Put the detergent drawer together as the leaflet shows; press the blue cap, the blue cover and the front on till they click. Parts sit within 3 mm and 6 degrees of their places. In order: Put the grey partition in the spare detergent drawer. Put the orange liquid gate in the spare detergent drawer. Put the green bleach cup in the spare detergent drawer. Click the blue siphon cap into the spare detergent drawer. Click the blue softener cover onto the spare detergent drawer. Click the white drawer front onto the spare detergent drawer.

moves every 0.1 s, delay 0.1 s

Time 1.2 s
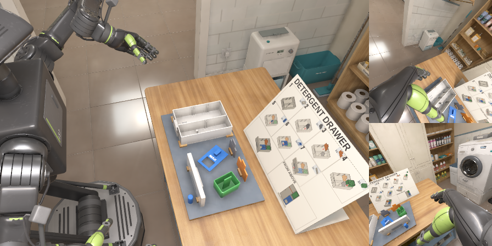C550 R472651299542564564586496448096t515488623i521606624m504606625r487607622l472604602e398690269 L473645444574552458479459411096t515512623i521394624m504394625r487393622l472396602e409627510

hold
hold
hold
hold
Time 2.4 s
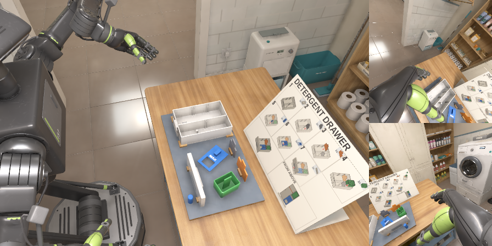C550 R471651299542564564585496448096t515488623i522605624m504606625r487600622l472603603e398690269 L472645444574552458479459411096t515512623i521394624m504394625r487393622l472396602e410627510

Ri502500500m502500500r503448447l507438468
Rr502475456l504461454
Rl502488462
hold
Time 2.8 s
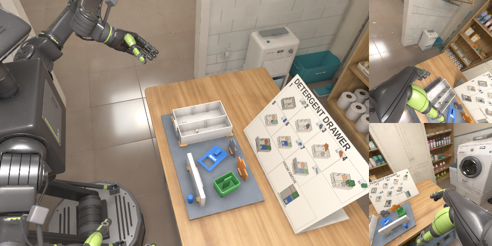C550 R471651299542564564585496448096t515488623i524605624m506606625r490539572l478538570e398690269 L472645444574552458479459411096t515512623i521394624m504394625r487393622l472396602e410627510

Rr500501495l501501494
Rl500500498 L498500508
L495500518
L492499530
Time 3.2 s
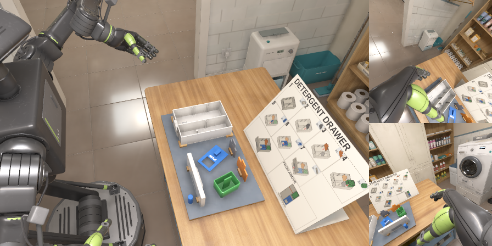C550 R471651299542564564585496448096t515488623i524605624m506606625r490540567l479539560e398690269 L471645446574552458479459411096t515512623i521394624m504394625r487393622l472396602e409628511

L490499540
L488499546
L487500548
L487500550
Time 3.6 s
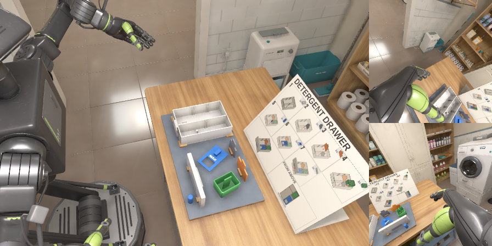C550 R471650300542564564586496448096t515488623i524605624m506606625r490540566l478539560e398690269 L467645464574552458479459411096t515512623i521394624m504394625r487393622l472396602e391635519

L488499549
L488499549
L488500549
L489499549
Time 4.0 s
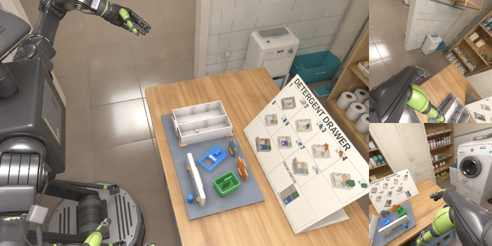C550 R471650300542564564586496448096t515488623i524605624m506606625r490540566l478539560e398690269 L461645486574552458479459411096t515512623i521394624m504394625r487393622l472396602e368644523

L489499549
L489500548
L489500545500500500500
L491500538
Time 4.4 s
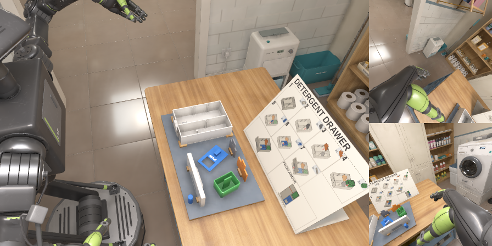C550 R471650300542564564585496448096t515488623i524605624m506606625r490540566l478539560e398690269 L456645508574552458479459411096t515512623i521394624m504394625r487393622l472396602e352648520

L493500531e490504497
L496500520e495504499
Le498502500
hold
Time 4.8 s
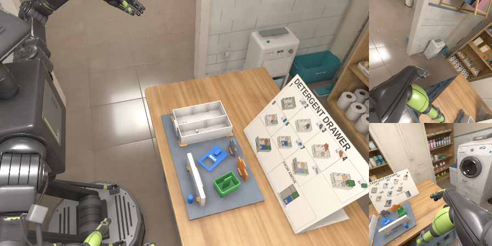C550 R471650300542564564585496448096t515488623i524605624m506606625r490540566l478539560e398690268 L453645519574552458478459411096t515512623i521394624m504394625r487393622l472396602e347650519

hold
L501500500
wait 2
L502499500
hold
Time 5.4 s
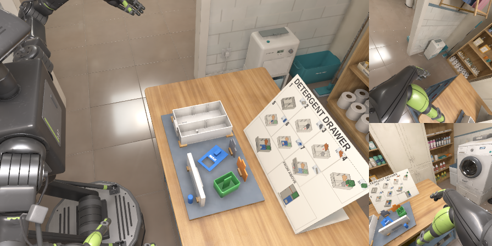C550 R471650300542564564585496448096t515488623i524605624m506606625r490540566l478539560e398690268 L453645519574552458479459411096t515512623i521394624m504394625r487393622l472396602e347650519

hold
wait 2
R502500500
R504500500501500500500
R507500501501499500500e505502502
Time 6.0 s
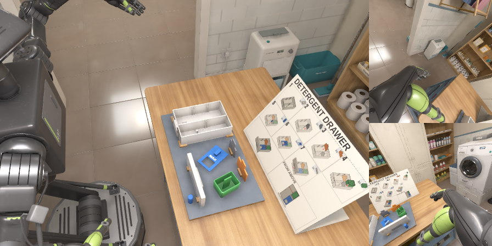C550 R471650300542564564585496448096t515488623i524605624m506606625r490540566l478539560e398690268 L453645519574552458479459411096t515512623i521394624m504394625r487393622l472396602e347650519

R509500501501499499500e509504503
R512501501502499499500e510505503
R514501502502498499500e511505503
R516500503502498499500e513504503
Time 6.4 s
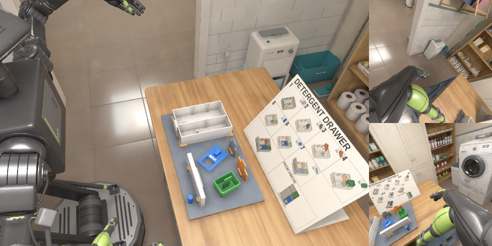C550 R475651300541562567586496450096t515488623i524605624m506606625r490540566l478539560e402692269 L454645519574552458479459411096t515512623i521394624m504394625r487393622l472396602e347650519

R518501504503498499500e515504504
R520502505503497499500e517505505
R522501507503497499500e519504505
R524501509503496499500e521504506
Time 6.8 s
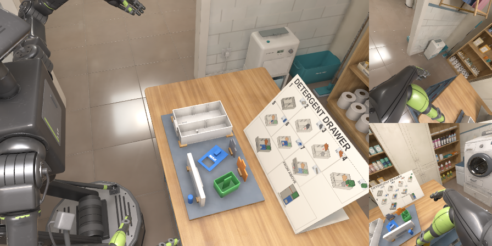C550 R484651302539559571588497453096t515488623i524605624m506606625r490540566l478539560e408693271 L454645519574552458479459411096t515512623i521394624m504394625r487393622l472396602e347650519

R526502512504495499500e522504508
R527501515505495499500e523504509
R528501518505494499500e524503509
R529501522504493499500e526502510
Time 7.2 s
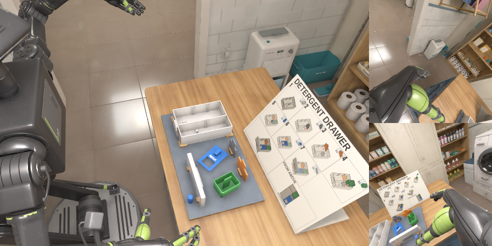C550 R495652308534554577592499460096t515488623i524605624m506606625r490540566l478539560e418695274 L454645519574552458479459411096t515512623i521394624m504394625r487393622l472396602e347650519

R530500525504493499500e527500511
R530500528504493499500e527499512
R530501531504492500500e527498513
R529503534503491500500e527497514
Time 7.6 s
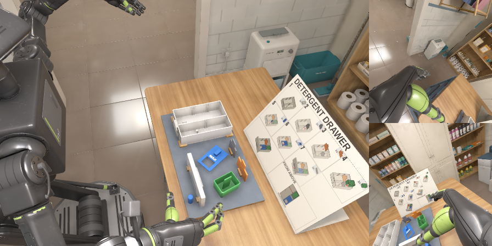C550 R510653322523548584596501473096t515488623i524605624m506606625r490540566l478539560e433694280 L454645519574552458479459411096t515512623i521394624m504394625r487393622l472396602e347650519

R528506539503489501500e526497515
R527509543503488502500
R525510546502488502500
R523510547501489501500e525494517
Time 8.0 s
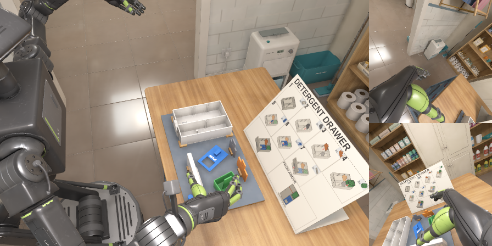C550 R520656337508546588599504489096t515488623i524605624m506606625r490540566l478539560e442692285 L454645519574552458479459411096t515512623i521394624m504394625r487393622l472396602e347650519

R521510548500489501500e523491515
R518510548499489501500e523489516
R516510547498490500500e522488517
R514511545497491500500e520487516
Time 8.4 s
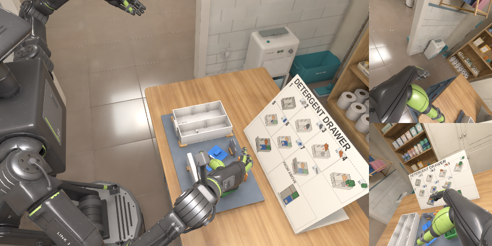C550 R529661359492547588600506506096t515488623i524605624m506606625r490540566l478539560e453688292 L454645519574552458479459411096t515512623i521394624m504394625r487393622l472396602e347650519

R512511543496492499500e519486516
R511511539495494499500e518485515
R510510535495495499500e517483514
R509510532494495498500e515482513
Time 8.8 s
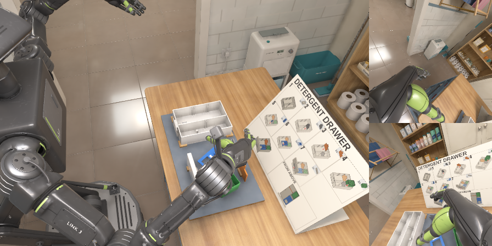C550 R535667377482553583598506517096t515488623i524605624m506606625r490540566l478539560e462682300 L454645519574552458479459411096t515512623i521394624m504394625r487393622l472396602e347650519

R509510527493496497500e514482513
R509510523493497497500e512483512 L499499499
R509509519493497497500e511482511
R508508515493498497500e509483509
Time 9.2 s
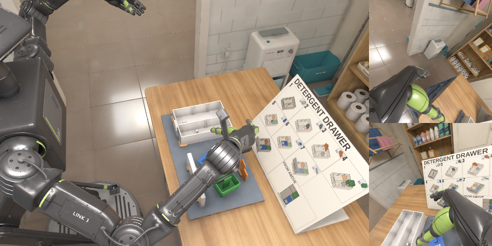C550 R540672388479562575597505523096t515488623i524605624m506606625r490540566l478539560e469674305 L454645519574552458479459411096t515512623i521394624m504394625r487393622l472396602e347650519

R508507511493499496500e508484508
R508505508494499496500e506487508
R508504505494500497500e505487507
R507503503495500497500e505488506
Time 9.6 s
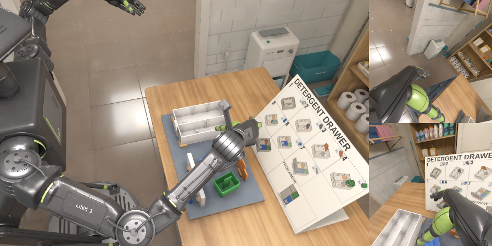C550 R544676393481571568597503525096t515488623i524605624m506606625r490540566l478539560e472667309 L454645520574552458479459411096t515512623i521394624m504394625r487393622l472396602e347650519

R506502502496500497500e504490505
R505502501496500498500e502492504
R504501500497500498500e502492503
R502500499
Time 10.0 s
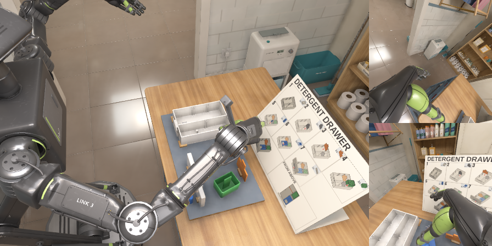C550 R547677394483576563597501525096t515488623i524605624m506606625r490540566l478539560e474662312 L454645520574552458479459411096t515512623i521394624m504394625r487393622l472396602e347650519

R500499499499500499500
hold
hold
hold
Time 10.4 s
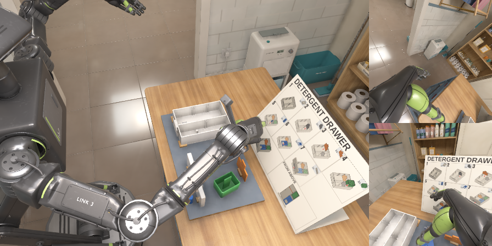C550 R548678394484577562597500525096t515488623i524605624m506606625r490540566l478539560e474661312 L454645520574552458479459411096t515512623i521394624m504394625r487393622l472396602e347650519

hold
R499498498
hold
R499498498
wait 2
R499507498t500508501i500489501m500492500
R499516498t500512501i500485501m500488500
R499522498501500500500t500512501i500487500m500488500
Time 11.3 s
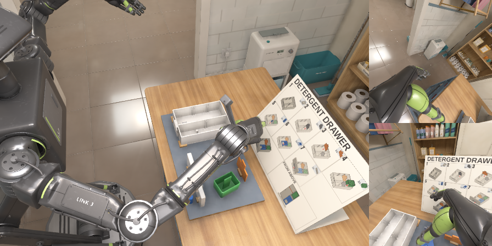C550 R547679394484577562597500525096t515489623i524603625m506605625r490540566l478539560e474661312 L454645520574552458479459411096t515512623i521394624m504394625r487393622l472396602e347650519

R499524498t500512500i500489500m500488500
R499522499t500513500i500488500m500488500
R499517499t500513500i500487500m500488500
R499509499t500512500i500488500m500488500
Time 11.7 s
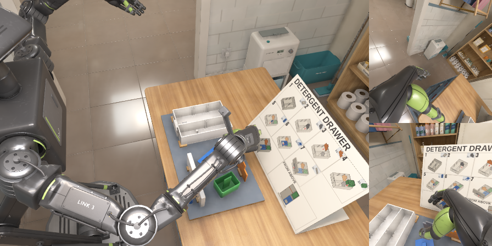C550 R547689394484576562597500525066t515506624i524585625m506588625r490540566l478539560e473667311 L454645519574552458479459411096t515512623i521394624m504394625r487393622l472396602e347650519

Rt500511500i500488500m500488500
Rt500510500i500495500m500488500
Rt500509500i500495500m500495500
Rt500502500m500495500
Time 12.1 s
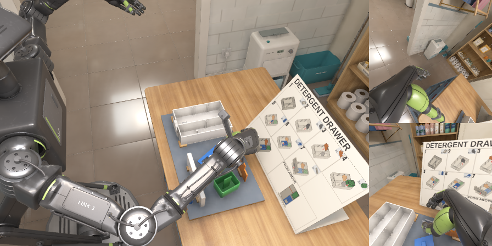C550 R547691394484577562597500525035t515521624i524571625m506572625r490540566l478539560e473668311 L454645520574552458479459411096t515512623i521394624m504394625r487393622l472396602e347650519

Rt500503500
R499501498t500503499i500497499m500496499r500500499l501500499
R498507497500502501500t500504500i500495500m500495500l501500500
R497513497501502501500t500504500i500495500m500495500
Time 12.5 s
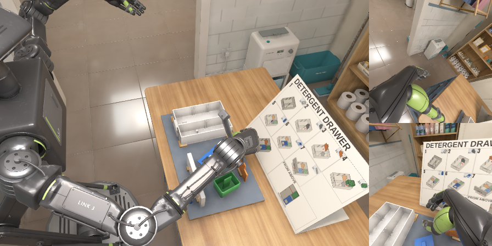C550 R547692394484577562597500525028t515524624i524568625m506568625r490540566l479539559e473668311 L454645520574552458479459411096t515512623i521394624m504394625r487393622l472396602e347650519

R498518497m500496500
R499518498t500504500i500495500m500495500
R499515499t500504500i500495500m500495500
R499510499t500504500i500495500m500495500
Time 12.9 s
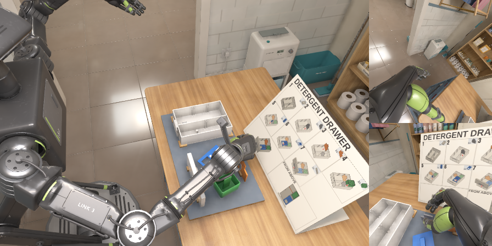C550 R547699393484576563597501524019t515529624i524563625m506563625r490540566l479539559e471672310 L454645519574552458479459411096t515512623i521394624m504394625r487393622l472396602e347650519

R499505499t500504500i500495500m500495500
Rt500504500i500495500m500495500
Rt500504500i500495500m500495500
Rt500504500i500494500m500495500
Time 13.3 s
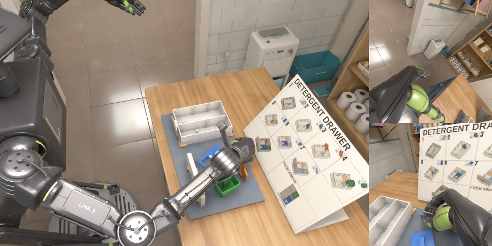C550 R547702393484576563597501524007t515533624i524556626m506556625r490540566l479539559e471673310 L454645520574552458479459411096t515512623i521394624m504394625r487393622l472396602e347650519

Rt500505500m500496500
Rt500502500i499498500m500499500
Rt500507497i499497498m500497498l500500499
Rt501513495i498494497m500495496r500500497l500500498
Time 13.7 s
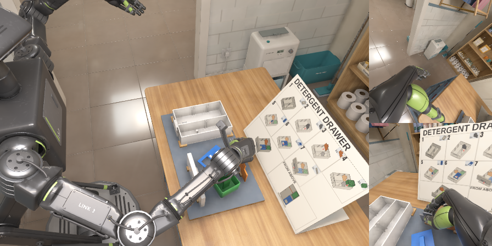C550 R547702393484576563597501524001t515536625i524552626m506553626r490540566l479539559e471673310 L454645520574552458479459411096t515512623i521394624m504394625r487393622l472396602e347650519

Rt502517493i498492496m500492495l501500497
Rr500500497
R499495499i498492497r500500497l501501497
R499485499r500500497
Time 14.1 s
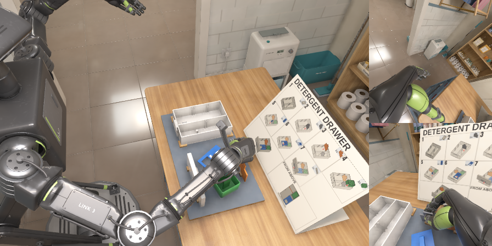C550 R547702393484576563597501524000t515538624i524552625m507552625r490540563l479539557e471673310 L454645520574552458479459411096t515512623i521394624m504394625r487393622l472396602e347650519

R499474499r500500497l500500498e504485498
R497465501499500500500r500501497l500500498
R492463506498500500500
R482468516497500500500
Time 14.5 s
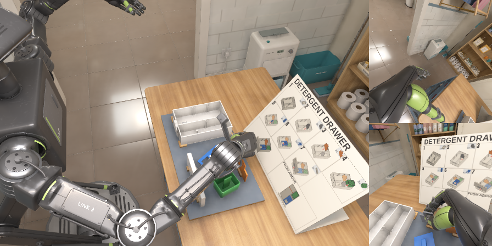C550 R546692394484576563597501523000t516538624i524552625m507552625r490540560l479540554e472668310 L454645519574552458479459411096t515512623i521394624m504394625r487393622l472396602e347650519

R474478526496500499500r500501498l500501498
R469489531495500498500
R468496532494499499500
R469498531495499499500r500501499l500501499
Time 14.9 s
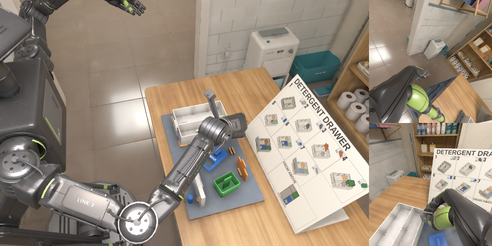C550 R537683404486580558597501523000t516538624i524552625m507552625r490541557l479541552e474662312 L454645520574552458479459411096t515512623i521394624m504394625r487393622l472396602e347650519

R474501526496500499500
R482507517497500499500
R490509508r499501499
R495505502e501498502
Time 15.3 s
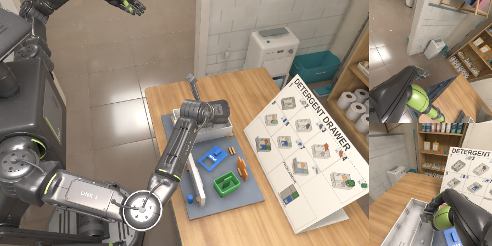C550 R526684416487584553597501523000t516538624i524552625m507552625r490542556l478542551e476662318 L454645520574552458479459411096t515512623i521394624m504394625r487393622l472396602e347650519

Re501496501
hold
hold
R500499499500501499500
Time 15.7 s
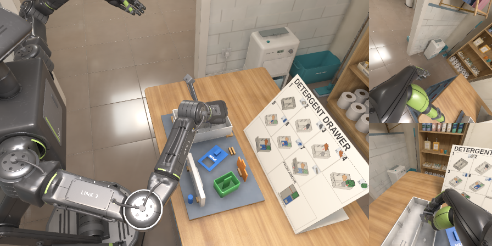C550 R525686417487584552597501523000t516538624i524552625m507552625r490543556l478542551e476661318 L454645519574552458479459411096t515512623i521394624m504394625r487393622l472396602e347650519

R500500500501504498500
R499501500502505497500
R499502500
R500502499
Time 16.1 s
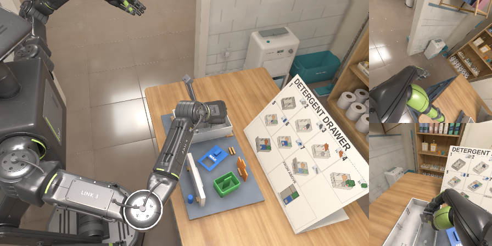C550 R525686417492584554598497519000t516538624i524552625m507552625r490543556l478542551e476663317 L454645520574552458479459411096t515512623i521394624m504394625r487393622l472396602e347650519

R499503499
R499504499
R499504500
R499504500501501500500
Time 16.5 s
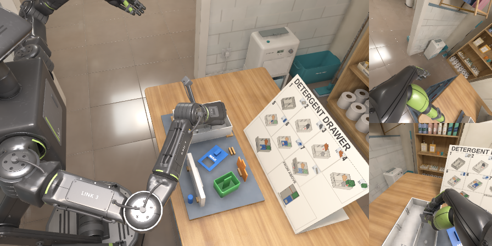C550 R525688418492584554598497519000t516538624i524552625m507552625r490543556l478542551e476663317 L454645520574552458479459411096t515512623i521394624m504394625r487393622l472396602e347650519

R499504499502501501500
R499504497503500501500
R500503495505500501500
R500503494506500501500
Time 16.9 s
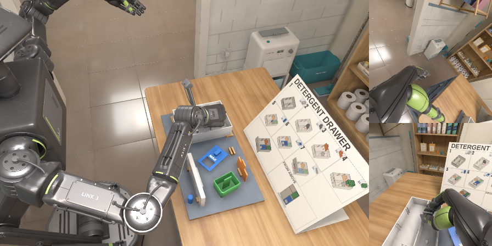C550 R525690418492582556598498518000t516538624i524552625m507552625r490543556l478542551e475665317 L454645520574552458479459411096t515512623i521394624m504394625r487393622l472396602e347650519

R500503495507500501500
R501503495506500501500t503515495m498492496
R500504495504500501500
R500504497503500501500
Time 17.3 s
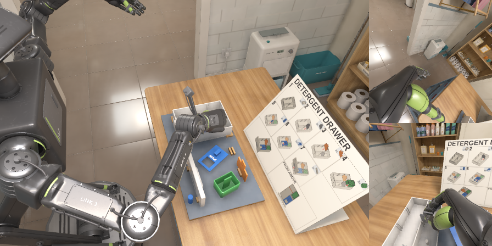C550 R526692416490577563598498518000t516538624i524552625m507552625r490543556l478542551e473669313 L454645519574552458479459411096t515512623i521394624m504394625r487393622l472396602e347650519

R499505499
R499504499
R499504499
R499504499
